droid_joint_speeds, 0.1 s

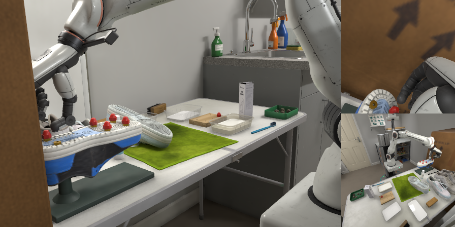R joints -33 21 84 19 60 -79, 549 450 862, 2 3 -100, 19 98 3, 9, tips 24 45 154, 25 88 157, 9 61 105, -14 57 94, -30 56 84. Torso joints 282. Base. Camera -112 767 1072, 66 -71 -24, -74 -67 -3

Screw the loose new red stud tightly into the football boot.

[0.11, 0.66, -0.94, -0.28, 1.49, -1.78, 0.94, 0.000, 0.000, 0.000, 0.000, 0.000, 0.000, 0.000, 0.000, 0.000, 0.000, 0.000, 0.000, -0.003, -0.012, 0.012, 0.000, 0.000, 0.000, 0.00]
